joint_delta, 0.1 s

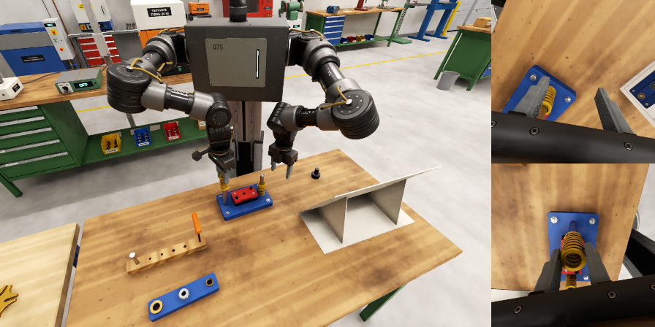R joints 90 1 -112 114 -70 -8 69, 378 -32 1032, 0 0 -100, -74 -68 0, 31. L joints 82 17 -126 140 -70 -34 -8, 271 190 982, 0 0 -100, 61 79 0, 65. Torso joints 924. Base. Camera 987 121 1624, -76 -8 -64, -10 99 -1

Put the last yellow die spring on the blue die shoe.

R468497478472516471475470 L501500500501500500500500 B500500500
